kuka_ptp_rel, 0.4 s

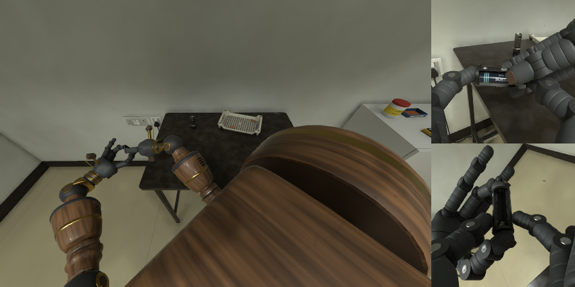R joints 12 -4 103 34 -58 95, 680 -97 153, 78 51 -36, 20 -75 -63, 18, tips 0 -19 144, 23 86 142, 0 17 147, -23 78 145. L joints 35 -9 54 82 -69 -1, 696 -85 150, 26 -97 0, -97 -26 -1, 49, tips 0 34 144, 23 -85 142, 0 -33 146, -23 -85 142. Torso joints 683. Camera 106 -56 671, 47 -48 -74, -71 -70 0

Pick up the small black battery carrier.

R: GRIP(34.6)
R: SET_thumb({thumb_x 0.0, thumb_y -7.2, thumb_z 0.3})
R: SET_index({index_x 0.0, index_y 9.5, index_z -7.3})
R: SET_middle({middle_x 0.0, middle_y 8.2, middle_z 0.2})
R: SET_ring({ring_x 0.0, ring_y 16.9, ring_z -8.9})
L: GRIP(33.8)
L: SET_index({index_x 0.0, index_y 2.6, index_z 1.3})
L: SET_middle({middle_x 0.0, middle_y -0.1, middle_z 1.0})
L: SET_ring({ring_x 0.0, ring_y 2.6, ring_z 1.3})
